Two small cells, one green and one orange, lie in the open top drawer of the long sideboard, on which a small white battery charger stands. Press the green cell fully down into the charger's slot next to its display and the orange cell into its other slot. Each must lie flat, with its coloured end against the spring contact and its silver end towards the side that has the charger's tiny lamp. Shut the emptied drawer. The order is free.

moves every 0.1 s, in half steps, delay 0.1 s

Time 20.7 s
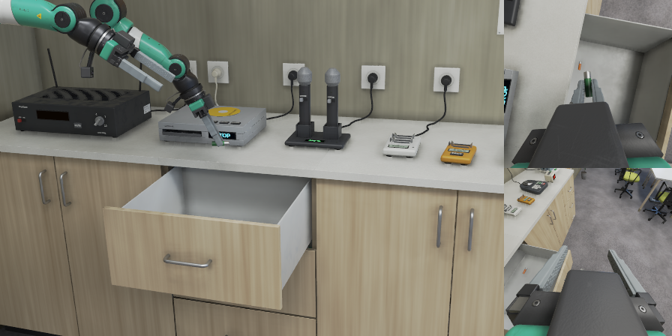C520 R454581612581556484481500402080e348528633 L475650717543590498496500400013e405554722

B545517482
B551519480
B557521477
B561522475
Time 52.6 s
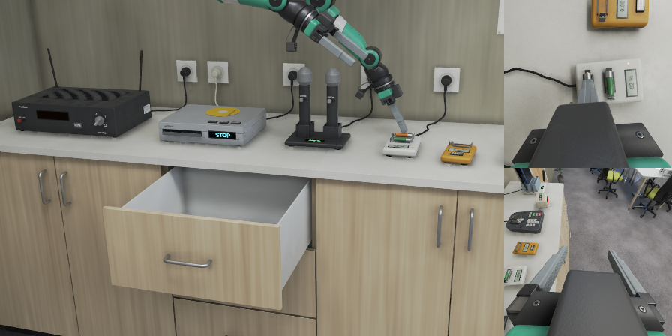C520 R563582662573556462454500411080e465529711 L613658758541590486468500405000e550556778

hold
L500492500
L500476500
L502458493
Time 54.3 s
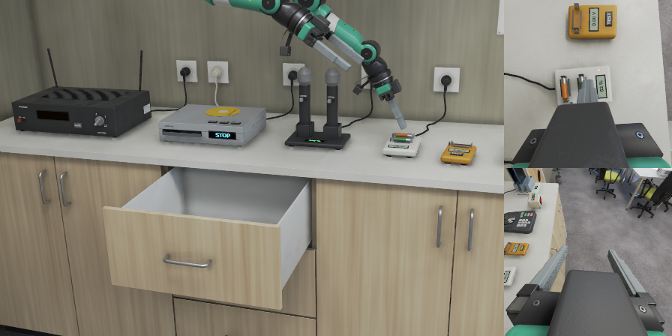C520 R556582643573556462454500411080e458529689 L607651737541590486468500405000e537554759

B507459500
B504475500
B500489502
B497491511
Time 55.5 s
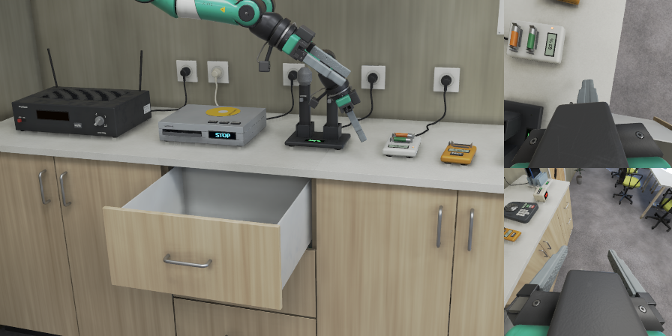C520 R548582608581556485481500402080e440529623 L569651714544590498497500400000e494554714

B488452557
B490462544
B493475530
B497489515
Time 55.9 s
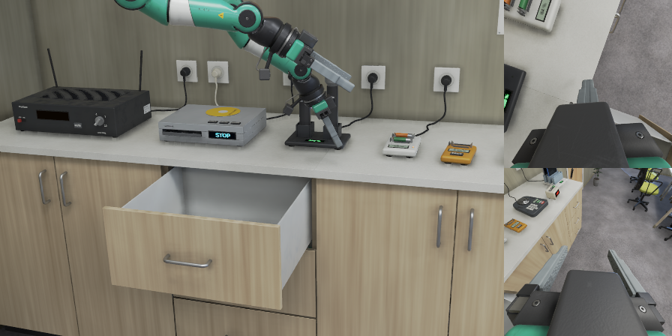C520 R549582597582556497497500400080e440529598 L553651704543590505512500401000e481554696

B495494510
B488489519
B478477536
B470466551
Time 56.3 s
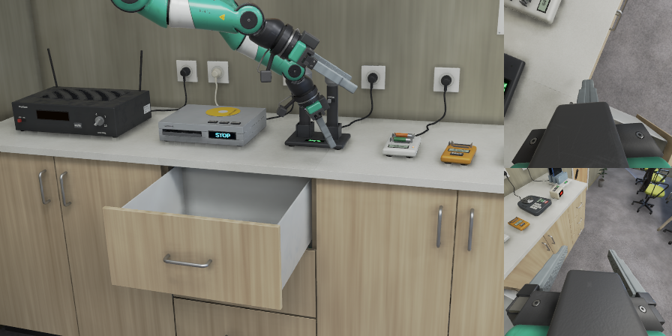C520 R549582596583556501502500400080e438529590 L547651703543590507517500401000e473554690

B464458563
B460453571
B458451574
B459452573
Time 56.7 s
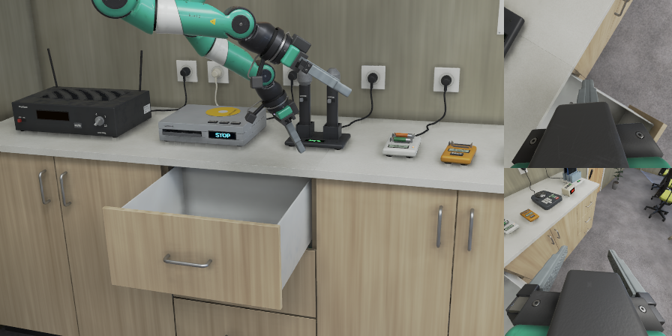C520 R542582588581556516520500402080e435529560 L522651693541590515535500406000e450554665

B461455569
B466460561
B472468549
B480478535
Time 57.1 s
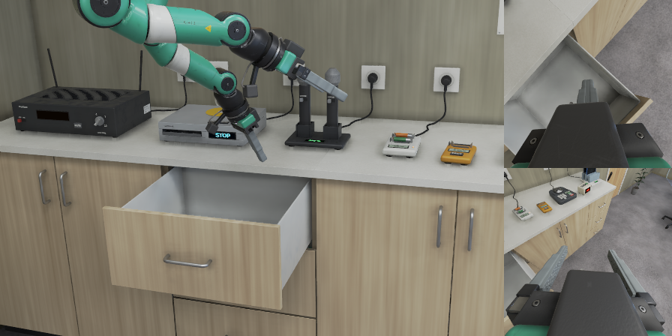C520 R538582578576557531538500408080e438529533 L497651678537590522552500414000e434554639

B490489519
hold
hold
hold
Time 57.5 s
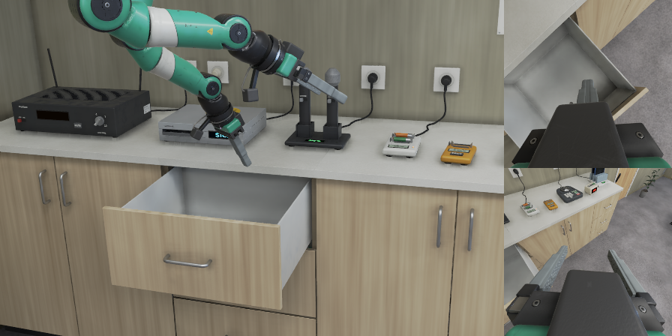C520 R537582576575556535543500410080e439529528 L492651674536590525556500417000e431554634

hold
hold
L477500498498494500500
L451502494499486502500
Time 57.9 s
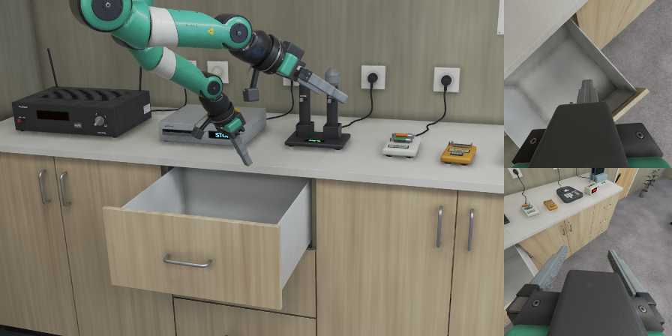C520 R537582577575556535543500410080e439529528 L492651674536590525556500417000e431554634

L413502483497474505500
L388500472496466507500
L374496457494460508500
L373492447494458508500e475460407
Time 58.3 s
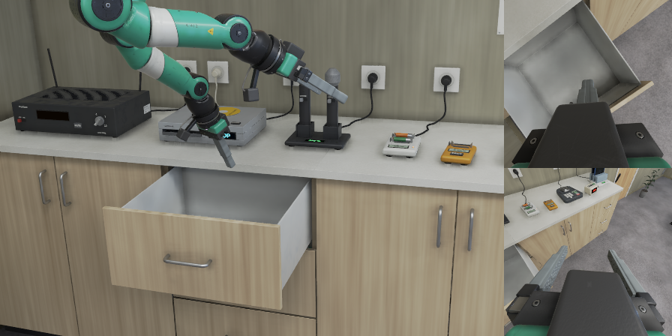C520 R537582576575556535543500410080e439529528 L475651670529592528570500428000e425550625

L395490444493462506500e515460393
L420488444495468505500e533464399
L439488447497472503500e520468425
L442484442495472505500
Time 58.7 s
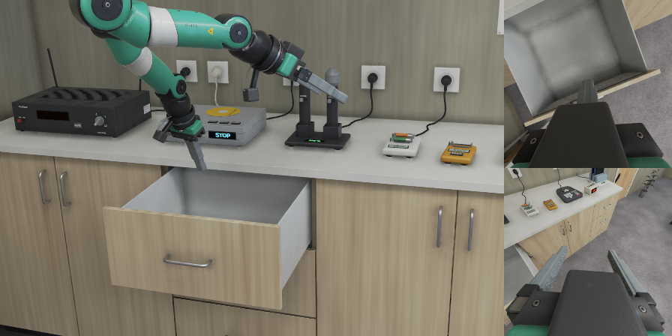C520 R537582576575556535543500409080e439529528 L460649660520593529583500444000e427544609

L436478425493466506500
L439472412491462504500
L452472413493464504500
L469476434494472501500
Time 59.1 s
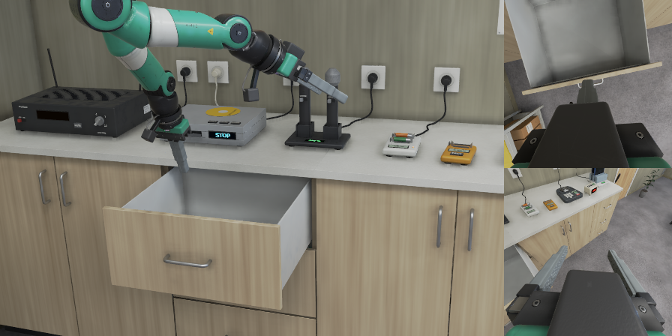C520 R537582576575556535543500410080e439529528 L450645647512595528592500461000e429536597

L486486462
L494494483
hold
hold
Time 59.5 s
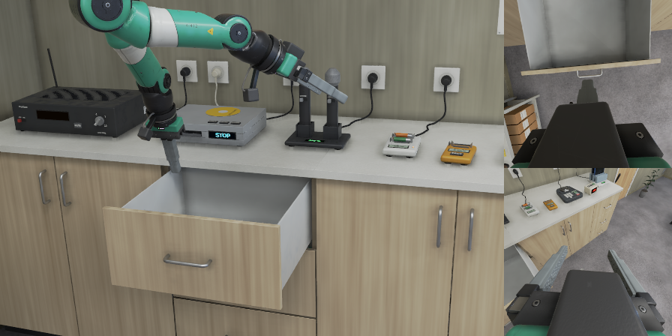C520 R537582576575556535543500410080e439529528 L448643642510596528595500468000e431533593

hold
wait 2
L499500502
hold
hold
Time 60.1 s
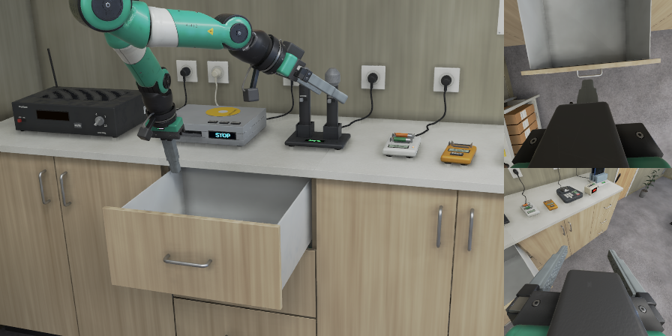C520 R537582576575556535543500410080e439529528 L448643642510596528595500468000e430533593

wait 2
R500504500 L500504500
R500514500e500514500 L500514500e506514499
R500528500e500530500 L500528500e506530499
R500544500e500546500 L500544500e503544497
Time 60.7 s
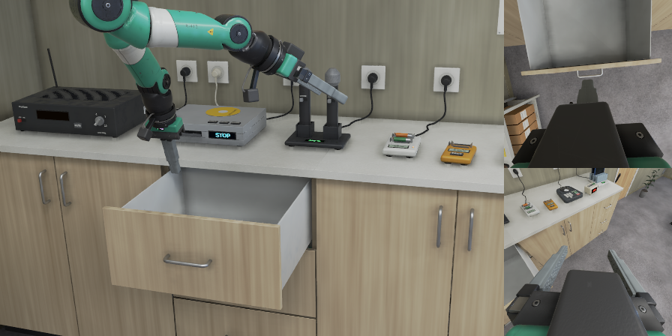C520 R537584576575556535543500410080e439531528 L448644643510596528595500468000e430535593

R500556500e500554500 L500556500e502554501
R500564500e502558501 L500564500e503560505
R500566500e502558501 L500566502e503562505
R500560500e500556502 L500560500e503558503
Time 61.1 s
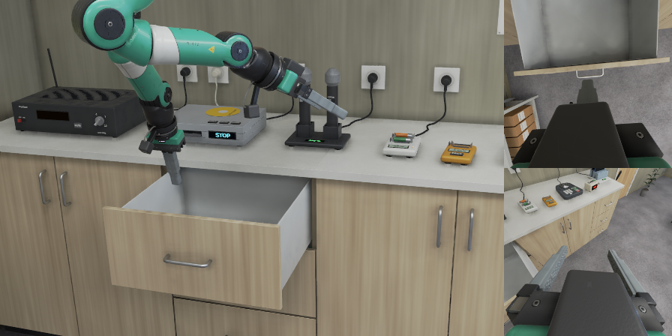C520 R537593576575556535543500410080e439540529 L448654643510596528595500468000e431545594

R500556500e500554500 L500556500e502556501
R500552500e500552500 L500550498e501552498
R500552500e500554500 L500552498e500552498
R500552500e500554500 L500552500e500554498
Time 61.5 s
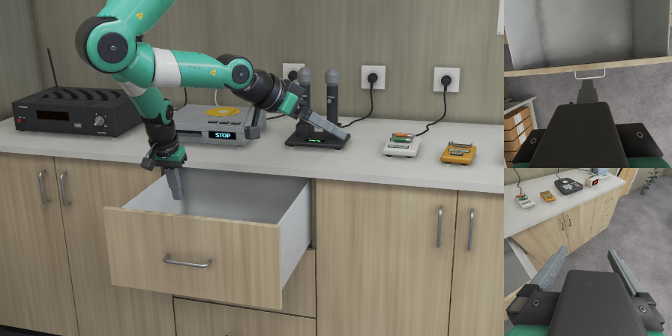C520 R537603576575556535543500410080e439549529 L448663643510596528595500468000e431554594

R500554500e500554500 L500554500e500554500
R500554500e500554500 L500554500e500554500
R500552500e500554500 L500552500e500552500
R500552500e500554500 L498552500e502554500
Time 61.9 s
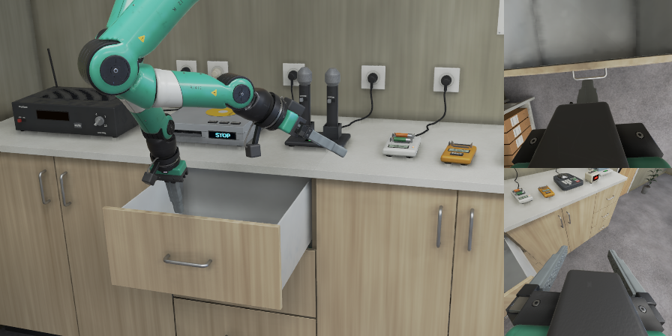C520 R537612576575556535543500410080e439558529 L448672643510596528595500468000e431563594

R500554500e500554500 L498554500e502554500
R500554500e500554500 L500554500e502554500
R500552500e500554500 L500552500e502554500
R500544500e498552499 L500546500500500500500e500548494
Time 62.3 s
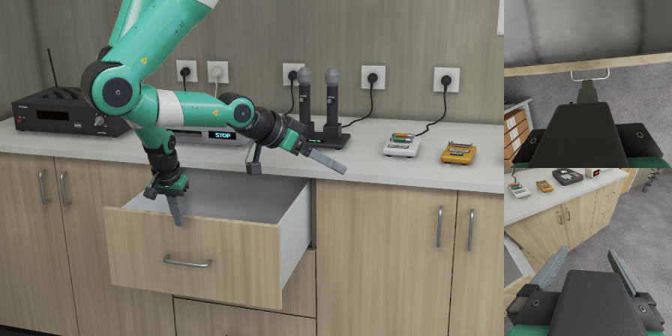C520 R537621576575556535543500410080e439567529 L448681643510596528595500468000e431572594

R500534500e498544499 L500534500e498540492
R500520500 L500520500
hold
hold
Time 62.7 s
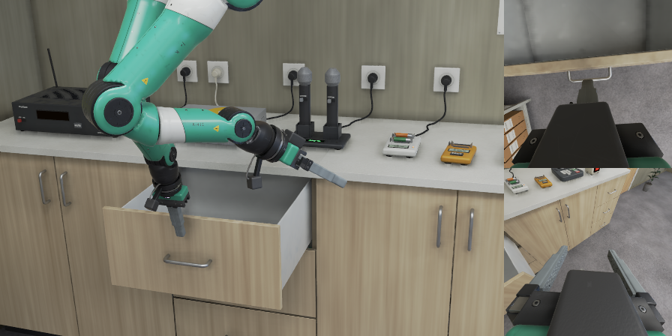C520 R537626576575556535543500410080e439573528 L448686643510596528595500468000e431577593

hold
R500502500 L507502521502500500500
L514502540506500499500
L521504561508500498500
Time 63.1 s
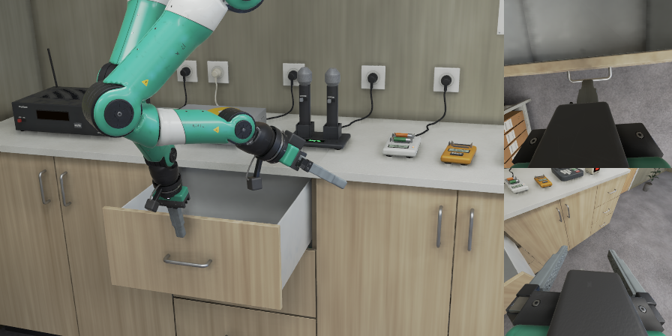C520 R537626576575556535543500410080e439573528 L448687644510595528595500468000e431578594

L523504568508500498500
L529502582510500498500
L538502610513500495500
L545502631517500494500
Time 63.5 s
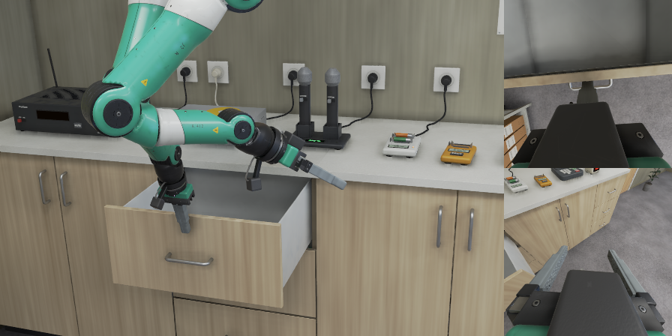C520 R537626576575557535543500410080e439573528 L452687653510594532595500468000e433583598

L549500638517500494500
L549500640519500493500
L550498644519500493500
L550498644519500493500
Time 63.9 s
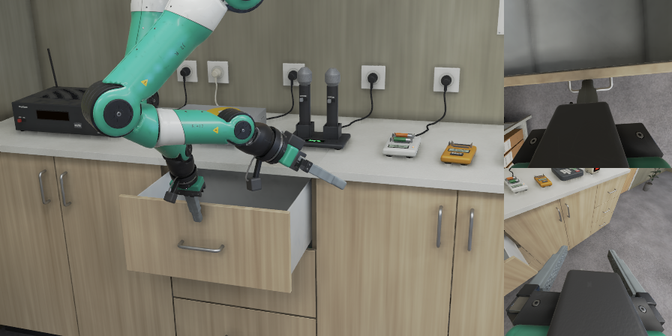C520 R537626576575557535543500410080e439573528 L459688674513591539595500468000e436591609

L550498642519500493500
L548496643519500493500
L548496643519500493500
L548494643519500493500
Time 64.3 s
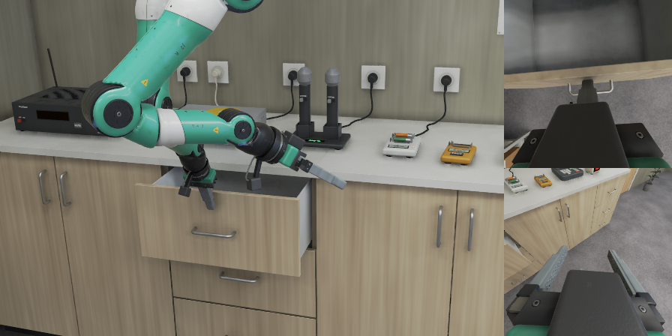C520 R537626576575557535543500410080e439573528 L466688695516587547595500468000e442597623

L547494641519500493500
L546494635517500494500
L544494625517500494500
L537494606515500494500
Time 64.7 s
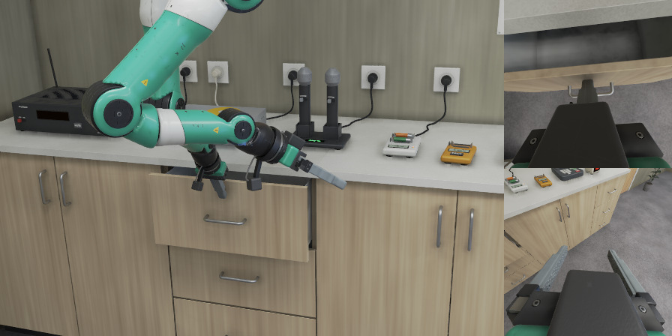C520 R537626576575557535543500410080e439573528 L473688716519582554595500468000e447601639

L530494587
L523494566510500498500
L520494555508500498500
L516494546508500498500
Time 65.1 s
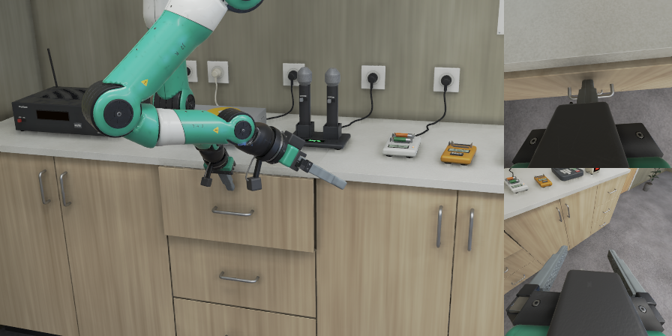C520 R537626576575556535543500410080e439573528 L477688729520579558595500468000e450601649

L514492540
L512492530506500499500
hold
hold
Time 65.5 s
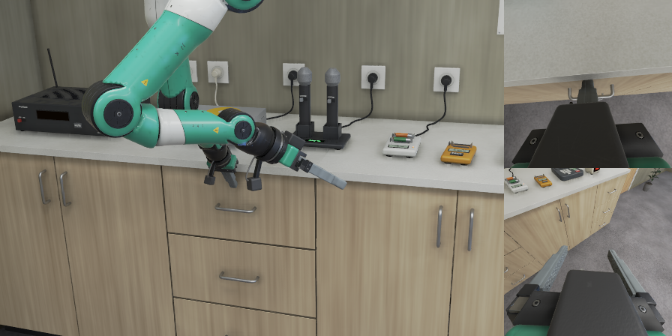C520 R537626576575557535543500410080e439573528 L479688733520578559595500468000e452601653

hold
L499490496503500497514
L491486473503500497525
L478484437
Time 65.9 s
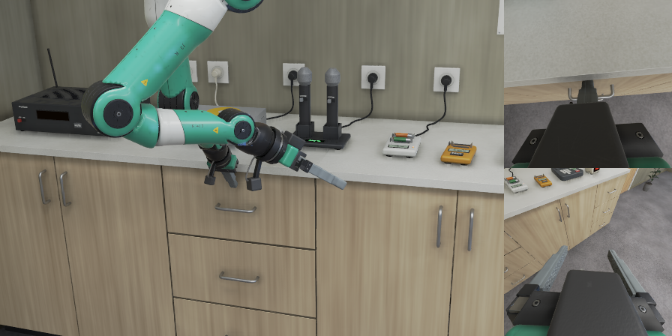C520 R537626576575556535543500410080e439573529 L479688733520577560595500468000e451601650

L468488403502500500540
L468488403502500500533
L474488422
L484492452
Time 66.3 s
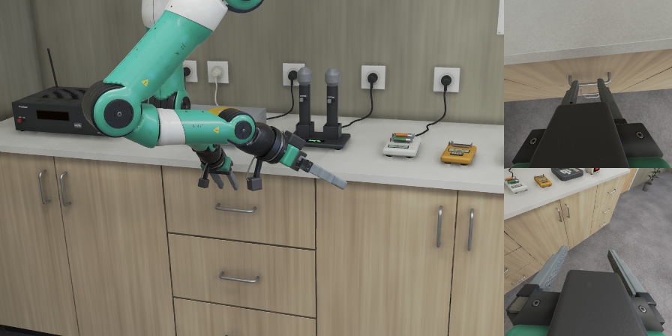C520 R537626576575556535543500410080e439573529 L474685719521577561595500468048e445600634

L492498475500500500500
hold
L500500500
hold
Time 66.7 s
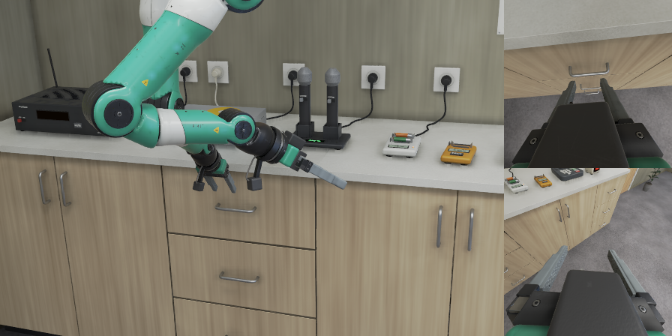C520 R537626576575556535543500410080e439573529 L473685715521576561595500468048e444600632

hold
hold
hold
hold
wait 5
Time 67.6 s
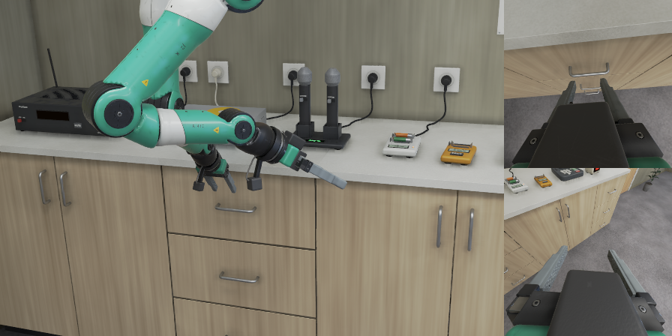C520 R537626576575556535543500410080e439573529 L473685715521577561595500468048e444600632

hold
hold
hold
hold
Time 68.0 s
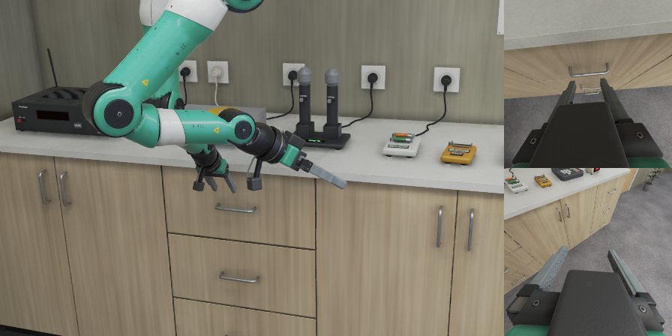C520 R537626576575556535543500410080e439573529 L473685715521577561595500468048e444600632

done
